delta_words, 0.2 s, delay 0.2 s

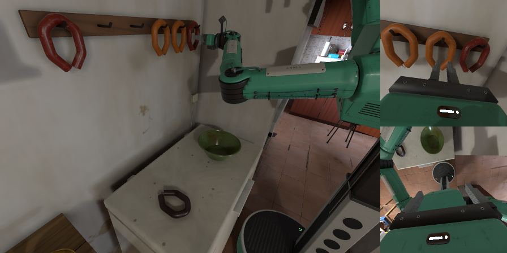R 471 -147 806, 0 100 0, 56 0 83, 110. L 43 75 1031, -79 -2 62, 62 3 79, 18. Camera 734, 3 53 85, 100 -5 0

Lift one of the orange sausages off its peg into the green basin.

R near 1 L left 1 up 4 away 11 tipaway 1 ccw 3 tipright 1
